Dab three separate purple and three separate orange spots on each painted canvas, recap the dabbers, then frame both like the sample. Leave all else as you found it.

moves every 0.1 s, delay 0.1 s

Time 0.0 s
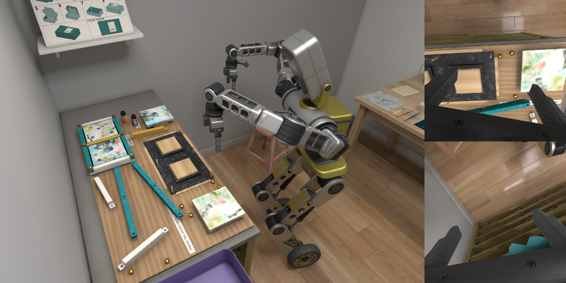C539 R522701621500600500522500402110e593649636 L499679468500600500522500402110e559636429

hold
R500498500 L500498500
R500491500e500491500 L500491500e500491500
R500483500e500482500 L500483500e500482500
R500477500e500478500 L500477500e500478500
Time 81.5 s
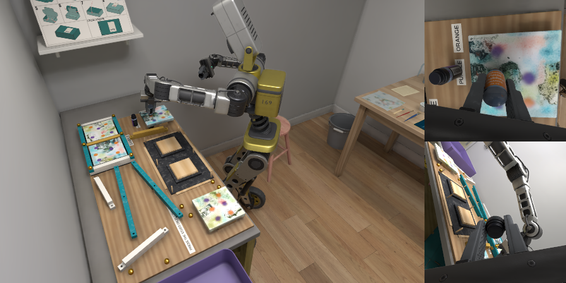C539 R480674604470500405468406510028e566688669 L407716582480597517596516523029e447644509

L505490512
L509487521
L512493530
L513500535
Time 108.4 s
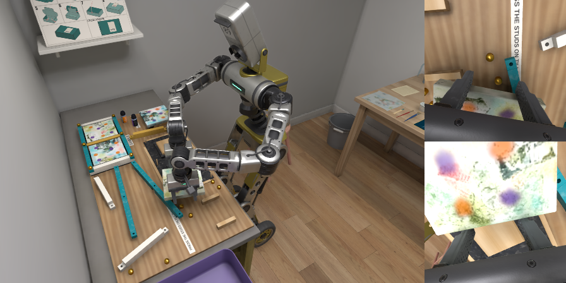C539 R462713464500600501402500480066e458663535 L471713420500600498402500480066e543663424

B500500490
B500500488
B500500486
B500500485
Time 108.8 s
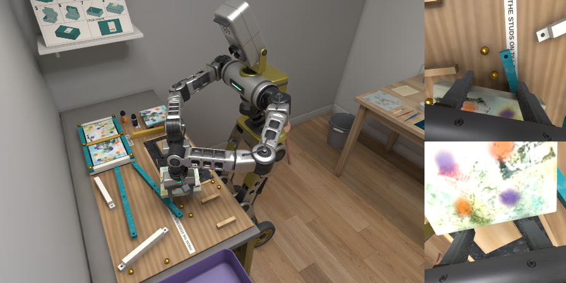C539 R459713467500600501401500484066e458663538 L466713423500600498401500484066e538663424

B500500484
B500500484
B500500484
B500500484
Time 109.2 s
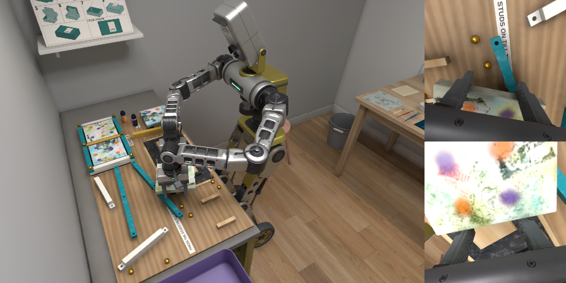C539 R455713472500600501401501489066e458663543 L460713428500600498401500489066e532663425

B500500485
B500500486
B500500488
B500500490
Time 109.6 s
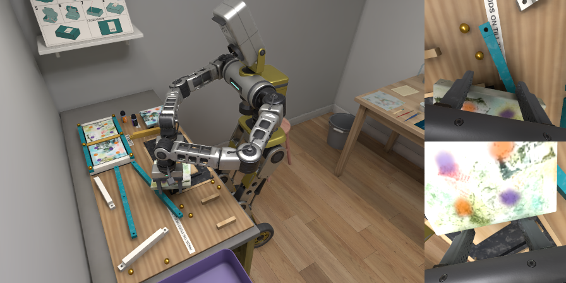C539 R452713476500600501400501493066e457663547 L455713432500600498400500493066e527663425

B500500493
B500500495
hold
B500500498
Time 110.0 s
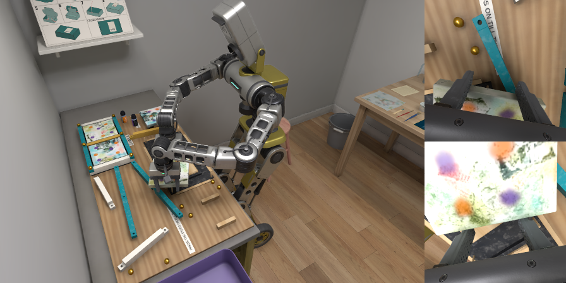C539 R451713477500600501400501495066e457663548 L453713433500600498400500495066e524663426

B500500495
B500500491
B500500488
B500500486
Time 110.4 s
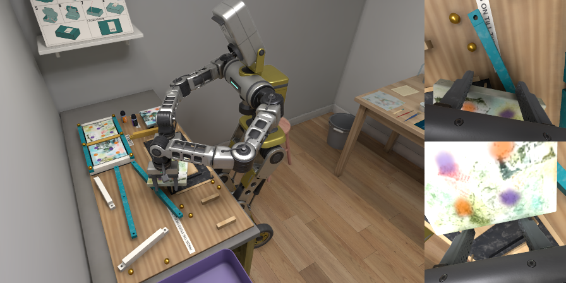C539 R449713480500600501400501497066e457663550 L450713435500600498400500497066e522663426

B500500485
B500500486
B500500489
B500500494
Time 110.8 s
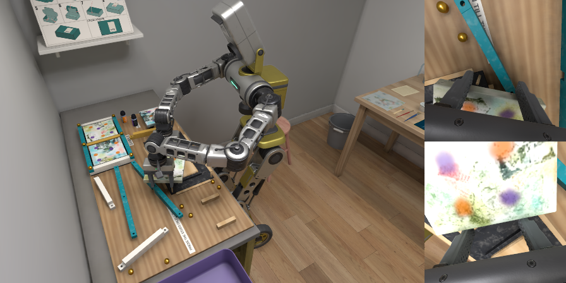C539 R446713484501600501400501502066e458663554 L446713440500600498400500502066e517663428

hold
hold
R502499501499503500500 L497500512502504500500
R504500508499507500500 L494500519502507500500
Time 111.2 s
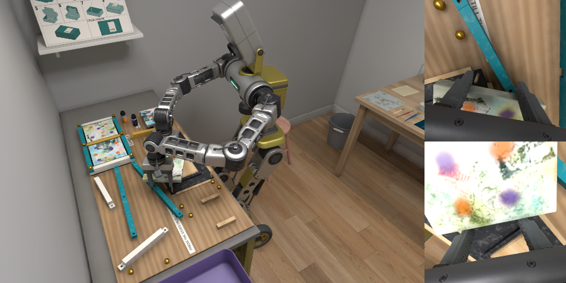C539 R446713484501600501400500502066e458663554 L445713440500600499400500502066e516663428

R506501518498512500500 L490502530501513500500
R509501525498517500500 L486503540501517500500
R510502530499520500500 L483503547501520499500
R510503531499521500500 L483503551502521499500
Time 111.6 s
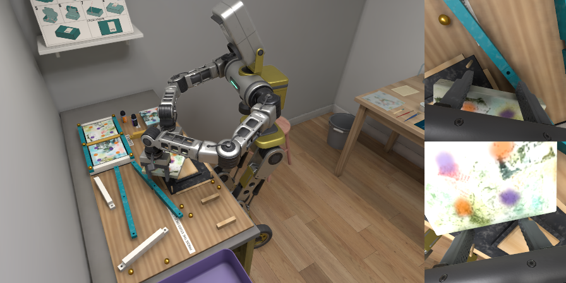C539 R450714496501600501403500526066e451668567 L439715454500600498403500525066e508664434

R510503531499521501500 L484504553502522500500
R509502530499521501500 L485504554502522500500
R508502529499521500500 L486504554502522499500
R507502528499521500500e495503531 L486504555501522499500
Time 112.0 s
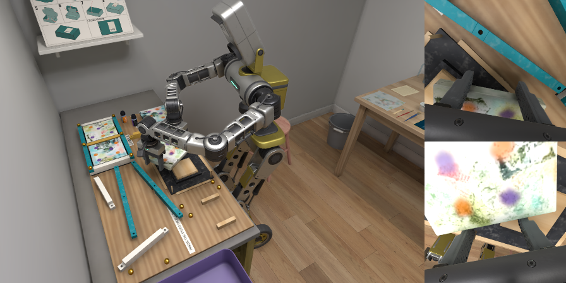C539 R455716511501600501416500554066e448672582 L431716474499600499416500554066e497664445

R506502528499521501500e495498530 L487504556501522499500
R505502528499521501500e497499529 L488504557501521499500
R503503527499520501500 L490505557502521499500
R502504525500520501500 L491506555502520499500
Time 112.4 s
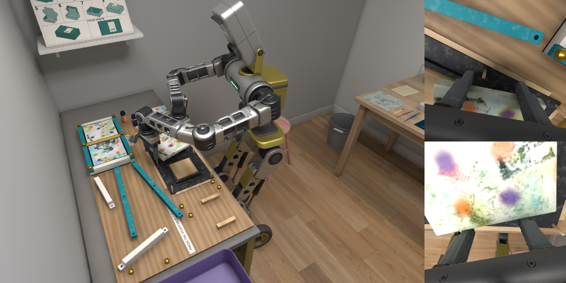C539 R458718524501600500436501577066e447673595 L424718496499600499436500577066e487664460

R501507519500516501500 L494508545501517499500
R499509513499512501500 L497510534501512499500
R497509507 L500510521501507499500
R496507502500502501500 L502508510
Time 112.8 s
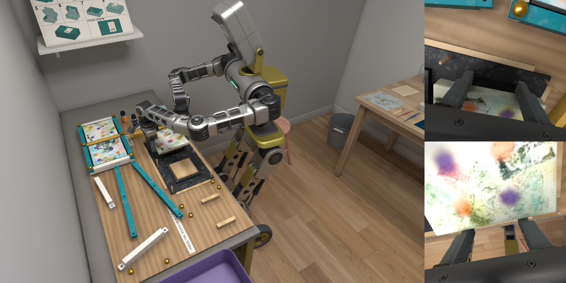C539 R460722531501600500451501587066e448676602 L421722509499600499451500587066e483665472

R496503499500501501500 L504505505
R496500498
hold
hold
R495501499 L503504505501501499500
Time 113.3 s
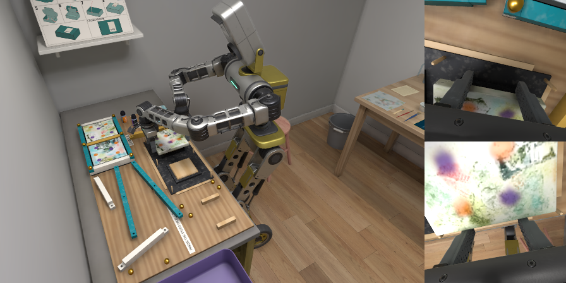C539 R460723531502600501451500587066e448676602 L421723510499600499451500587066e483666472

R495505499 L503507505
R495509499 L503510505
R495511499499501501500 L503513505
R495511499 L503513505
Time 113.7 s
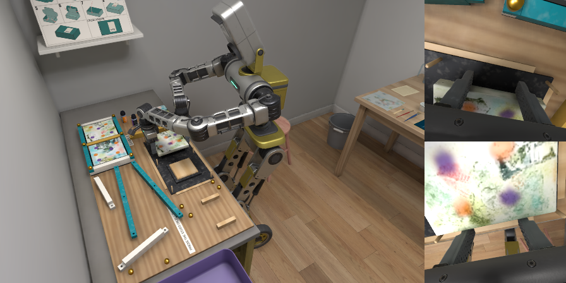C539 R460727531502600501452500588066e449678602 L421727510499600499452500588066e483668474

R495509499 L503512505501501499500
R496506498 L503509504
R496504498 L503505504
R498502500 L501503503
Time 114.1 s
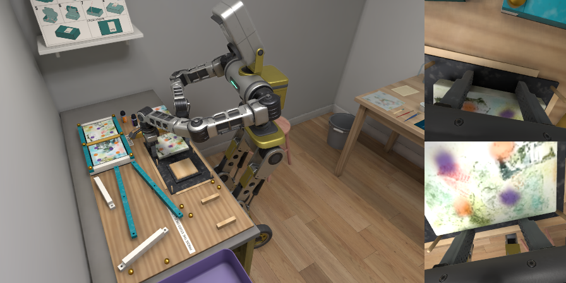C539 R459730531502600501452500588066e449679602 L421731510499600500452500588066e484669474

R500500501 L499502502
R502500502 L497501500
R504500502 L496500498
R503500502 L497499498
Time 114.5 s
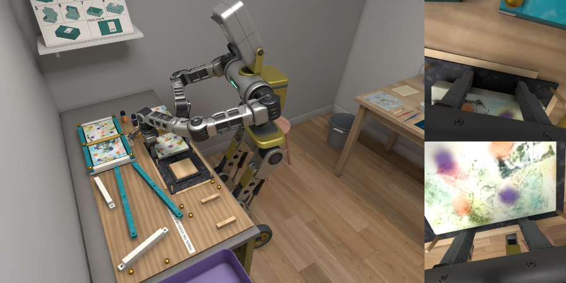C539 R460731532501600500452500588066e449680603 L420731510500600500453500588066e483669476

hold
hold
hold
R500492500 L500492500
R500481500 L500481500
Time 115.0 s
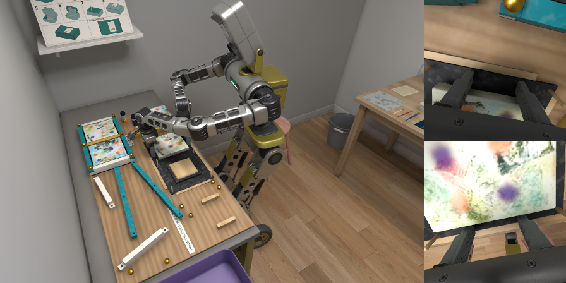C539 R461730532501600500452500588066e449679603 L419731510500600500453500588066e483669476

R500467500 L500467500
R500459500 L501460500
R500465500e493476496 L501465500
R500477500e494477498 L500477500
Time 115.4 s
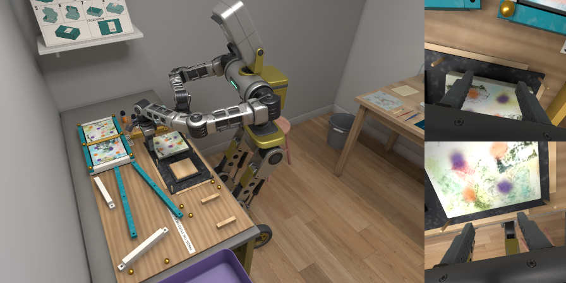C539 R460716532500600499452501588066e447671602 L420716510499600500453499588066e482661474

R500489500e497486499 L500489500
L500497500
hold
hold
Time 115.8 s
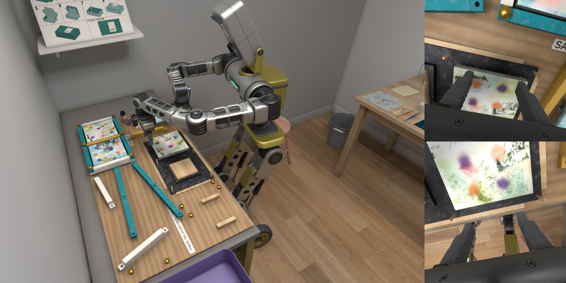C539 R461711532501600500452500588066e446668602 L420712510500600500453500588066e482660474

hold
hold
B500500495
B500500483
B500500467
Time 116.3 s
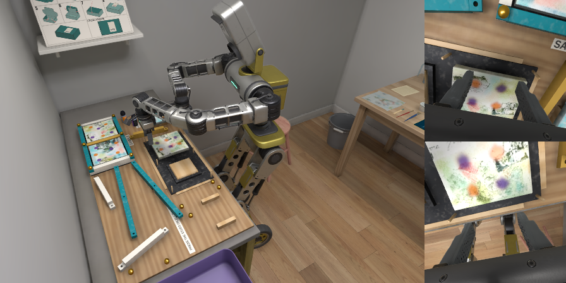C539 R460711534501600500454500589066e447668604 L419712513500600500455499589066e481660475

L500500502 B500500452
R500500501 B500500441
B500500436
B500500436
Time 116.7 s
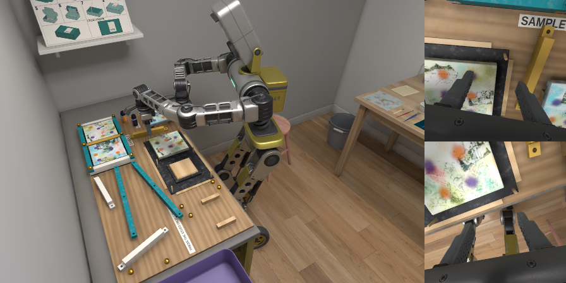C539 R459711547501600500468500595066e454668616 L415712532500600500468500595066e473660484

B500500441
B500500452
B500500467
B500500484
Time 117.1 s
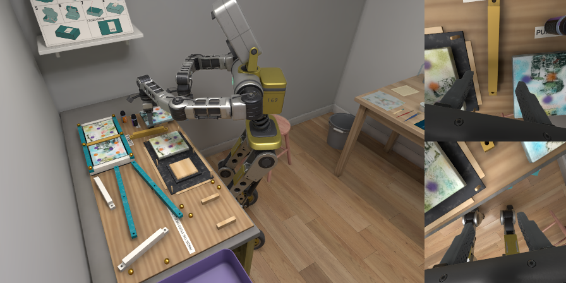C539 R461711563500600499485501599066e470668633 L415712556500600500485500599066e461660501

L499500498
hold
hold
hold
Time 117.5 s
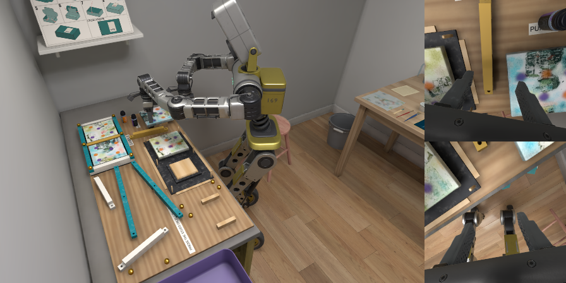C539 R461711563500600500485501599066e470668634 L414712556500600500485500599066e461660501

R497500507500495500500 L499500497500499500460
R493500516500489500500 L498500493500498500460
R488499530500480500500 L496499487500496500460
R483498541500472500500 L494498481500494500470
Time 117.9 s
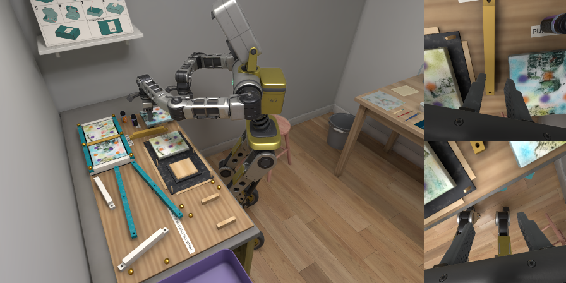C539 R458711570501600500468500595066e473667640 L413712553500600500482500598021e461660498

R480498548500468500500 L493498477500492500500
R479499550500466500500 L494498475500490500500
R479499550500465500500 L499499482500490500500
R478499549500464500500 L505499492500491500500
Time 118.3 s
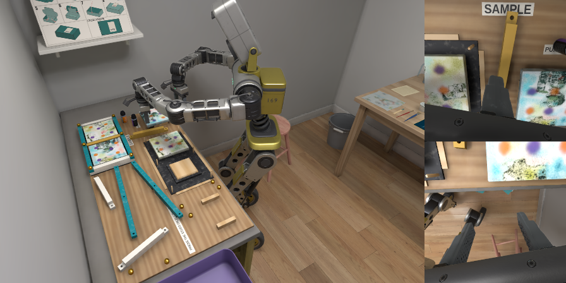C539 R448711592501600500427501568066e483664654 L411711543499600501469499595000e461660490

R472499543500465500500 L512499505500493500500
R466500534500466500500 L518500515500494500500
R457500522500466500500 L522500521500494499500
R450500513500466501500 L523500524500494499500
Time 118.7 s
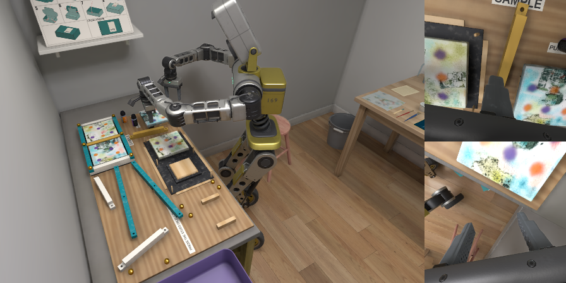C539 R433710607501600500403501523066e485662656 L419711549499600500459499591000e461661490

R447500508500466501500 L521502524500495500500
R446500507500466501500 L518505522500495500500
R448501505500467501500 L512508521
R454504502501470501500 L505510518500498500500
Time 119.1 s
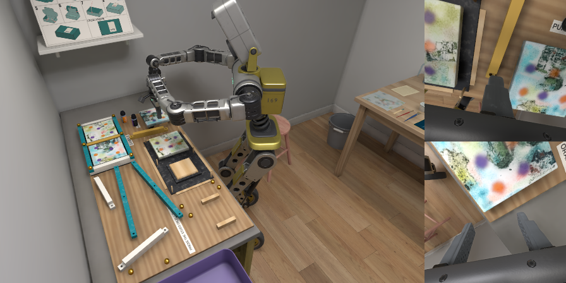C539 R410710610501600500404501473066e474660643 L426713559499600500453499588000e461662495

R469510496501478501500 L500511514
R484515490501487501500 L497511511
R496515488500494501500 L497509507500500500500
R502512490 L498505504
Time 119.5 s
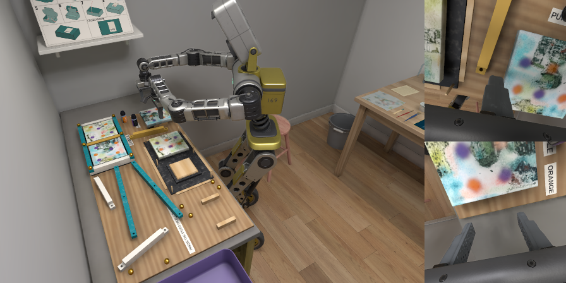C539 R402716607500600500412500452066e469661633 L426717564500600500452500588000e462664501

R502506495500500500500 L499502502
hold
hold
hold
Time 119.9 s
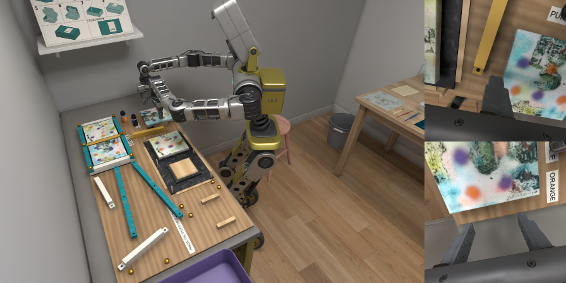C539 R402717606500600500412501452066e469662633 L425718564499600500452499588000e462664502

R500504499 L500503499
R501509499 L500508498
R501515499 L500515498500500499500
R500520499500500501500 L500520499
R500522499 L500522500
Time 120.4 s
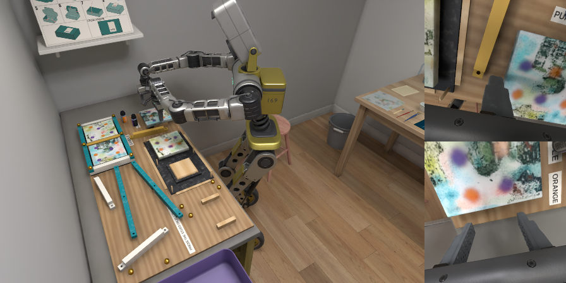C539 R402722606500600500412500452066e469665632 L425722564500600500452500588000e462667502

R501520499 L499519500
R501513498 L499513501
R502507497 L499507502
R503503495 L498503505
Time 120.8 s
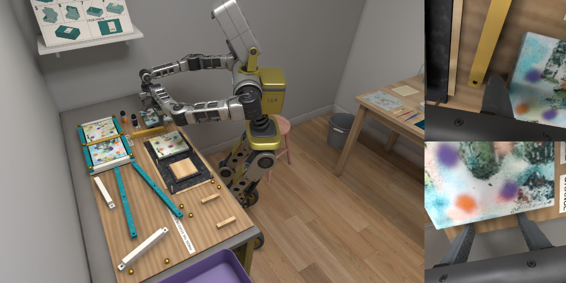C539 R403729605500600500412500452066e470668632 L425730564500600500452500588000e463670503

R503501494 L497501506
R502500496 L498500505
R501500497 L498500503
R501500496
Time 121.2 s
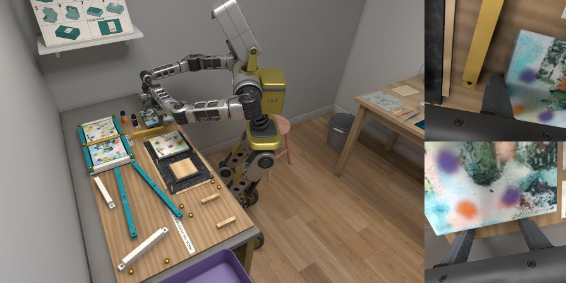C539 R403730604499600501412500452066e470668632 L424730565501600500452500588000e463670506

hold
hold
R501495496 L499495503
R501490496 L499489503
R501481496 L499480503
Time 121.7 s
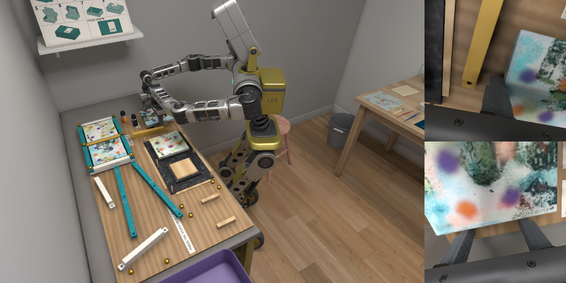C539 R403729604499600501412500452066e470667632 L424729565501600500452501588000e463669505

R502474496 L499473503
R502471496 L499470503
R502472495 L499471503
R501479495 L499478503
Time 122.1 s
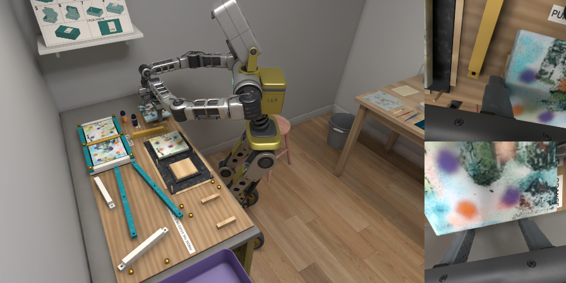C539 R403718604499600501412500453066e469662634 L424718565501600499452501588000e462663505

R501486495 L499485503
L499492503
R502497495
hold
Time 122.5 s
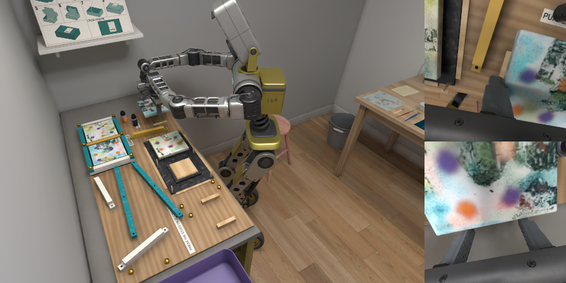C539 R403713604499600501412500453066e469660634 L424714565501600499452501588000e462662505

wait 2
B500500502
B500500504
B500500506
B500500509
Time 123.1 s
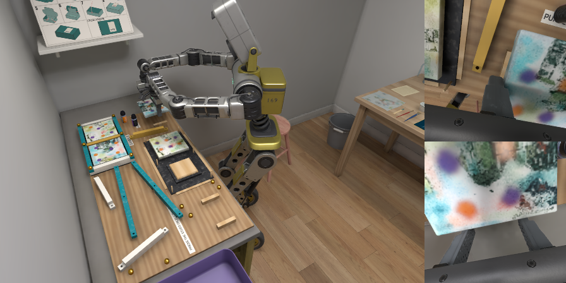C539 R403713603499600501412500452066e468660633 L424714564501600499451501587000e462662504

B500500511
B500500513
B500500514
B500500516
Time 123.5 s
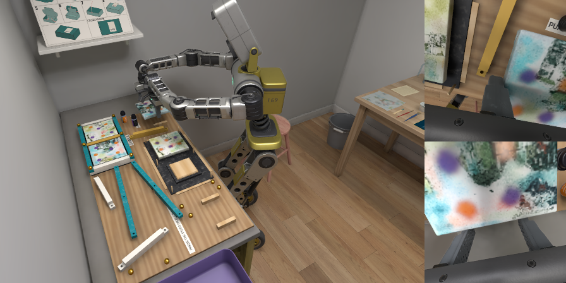C539 R401713598499600501414500449066e465660630 L423714560501600499448501585000e464662500

B500500516
B500500516
B500500516
B500500516
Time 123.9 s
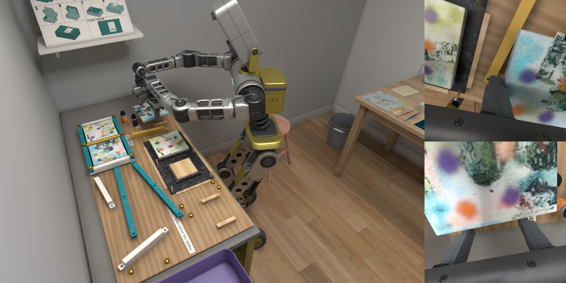C539 R399713590499600501417500445066e461660626 L423714554501600500444501583000e466662496

B500500515
B500500513
B500500511
B500500509
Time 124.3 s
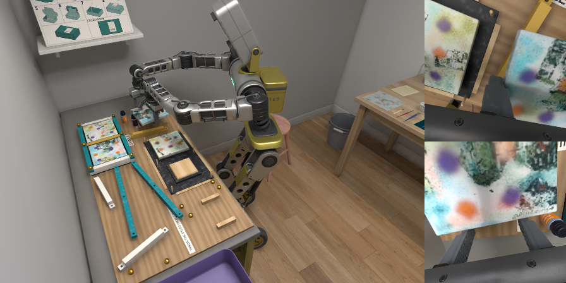C539 R397713584499600501419500441066e458660622 L423714548501600500440501580000e469662493

B500500506
B500500504
L499498503
B500500502
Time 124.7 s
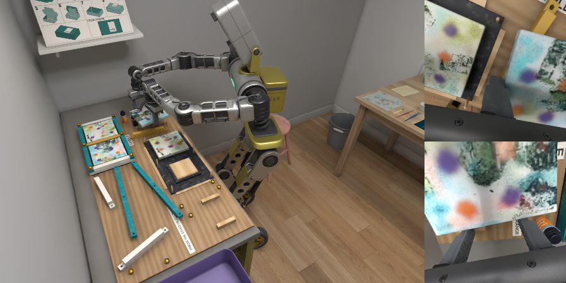C539 R396713581499600501420500440066e457660621 L423714546501600500439501579000e469662492

B500500504
B500500506
B500500509
B500500511
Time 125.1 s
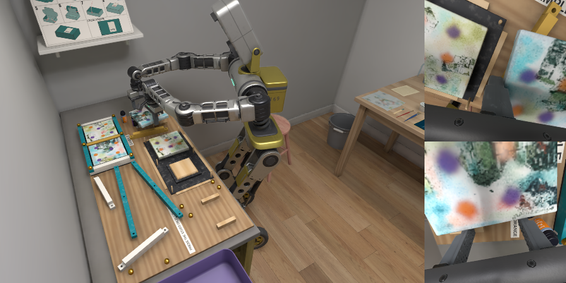C539 R396713579499600501421500438066e456660619 L423713544501600500438501578000e470662490

B500500513
B500500515
B500500516
B500500516
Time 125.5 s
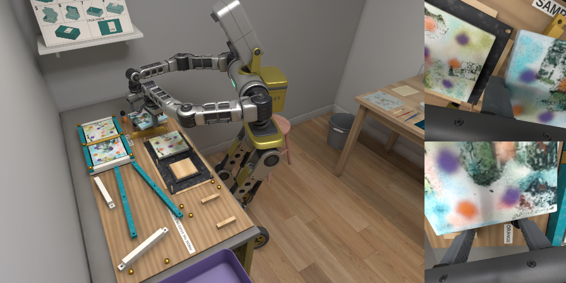C539 R395713572499600501424500435066e453660615 L423713539501600500434501576000e473662487

B500500516
B500500516
B500500516
B500500515
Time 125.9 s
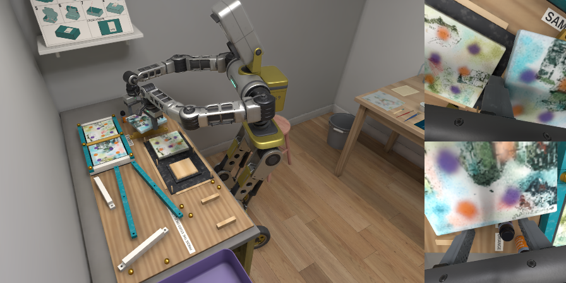C539 R394713565499600501427500431066e449660610 L424713533501600500431501572000e476662483

B500500513
B500500510
B500500508
B500500506
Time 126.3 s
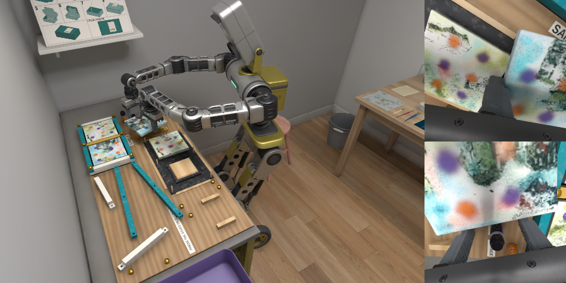C539 R393713559499600501430500429066e447660607 L424713528501600500428501570000e478662481

B500500504
hold
B500500504
B500500509
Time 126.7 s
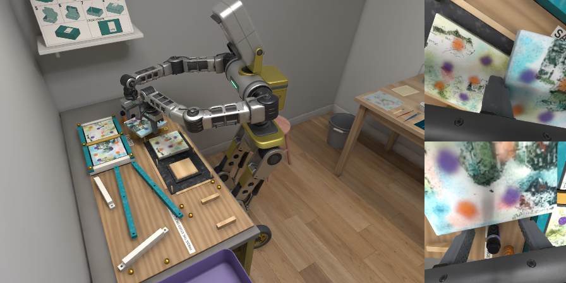C539 R393713557499600501431500428066e447660606 L424713527501600500427501569000e479662480

B500500512
B500500513
B500500511
B500500507
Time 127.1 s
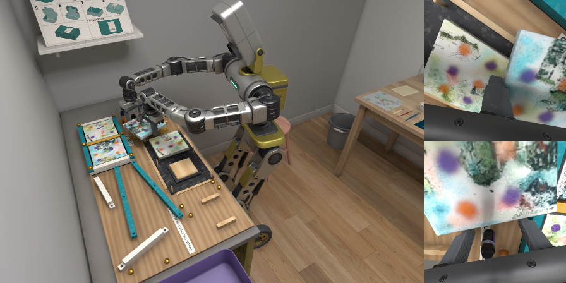C539 R393713552499600501433500426066e445660602 L425713522501600500425501566000e482662478

hold
hold
hold
hold
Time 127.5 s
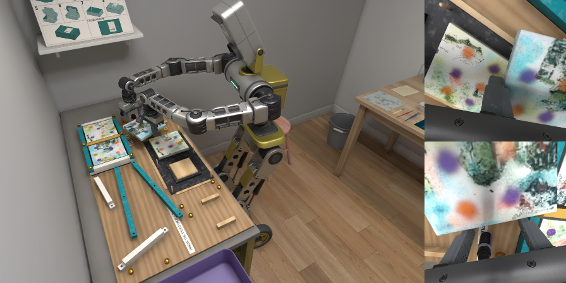C539 R393713551499600501434500425066e444660601 L426713521501600500425501566000e482662477

R507500494499502499500 L500499497500503501500
R513501493499506499500 L501499492500507501500
R521501490499512499500 L504500484501512501500
R529501487500516499500 L506501477501517500500
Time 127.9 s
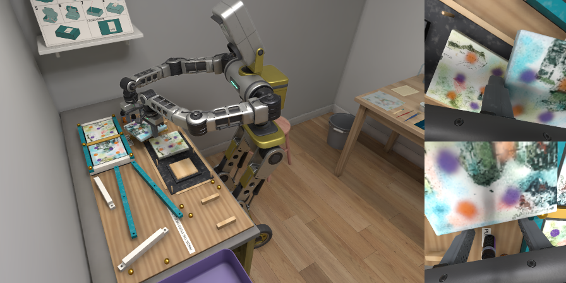C539 R397713549499600501426500432066e445661604 L427714517501600499431501573000e483662473

R534501483500519499500 L506501473501521500500
R536502482499520499500 L506501472501522501500
R537502481499521500500 L506501474501522501500
R537502481499521500500 L506501475501522500500
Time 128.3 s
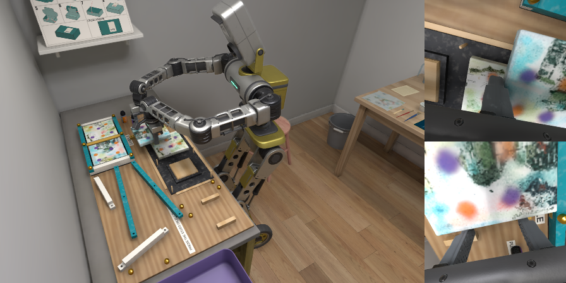C539 R412714543499600501409500458066e445663607 L430715504500600499457501590000e487662461

R537501479499521499500 L506501476501522500500
R538501478499521499500 L505501477501522500500
R538501477499521499500 L505502479501522500500
R538502476499521500500 L505502480500522501500
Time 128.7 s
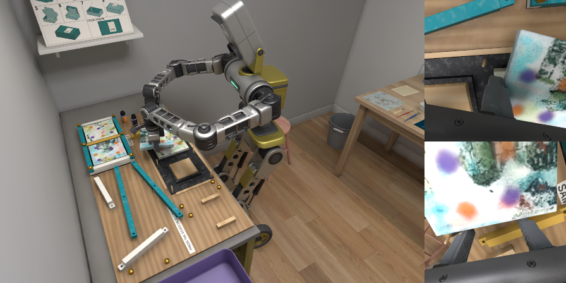C539 R427715535499600501401500489066e445666605 L432716492501600499488501599000e492662452

R537502474499521500500 L505502481500522501500
R537501473499521499500 L506501482501522500500
R537501472499522499500 L506501484501522499500
R536501471499522500500 L506502485501522500500
